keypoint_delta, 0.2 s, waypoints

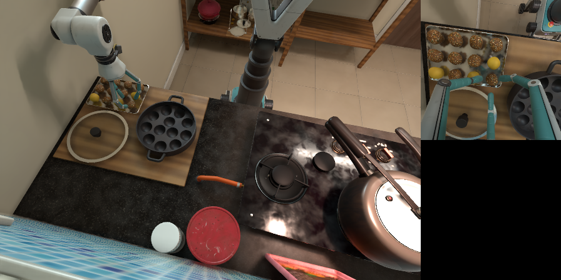R -306 687 527, 0 100 0, 82 0 -58, 45, tips 0 -29 199, 25 15 200, -25 14 199. Base. Camera 759, 2 89 46, 100 -2 0

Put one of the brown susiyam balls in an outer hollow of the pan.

R500500499497499504503499497t500500500i500500499m500500500 B500500500
